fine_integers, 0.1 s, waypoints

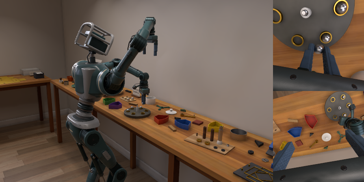R 351 -224 1349, 0 0 -100, 0 100 0, 110. L 432 -55 941, 0 1 -100, 34 94 1, 20. Base. Camera -735 -1585 1530, 56 79 -25, 81 -58 0
35125,-22412,134949,16,31412,1,11000,43153,-5550,94140,-5411,-30901,-218,2007,0,0,0

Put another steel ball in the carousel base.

35143,-22426,134855,19,31412,13,11000,42147,-10734,94140,-5406,-30926,-27,7,16,-26,2
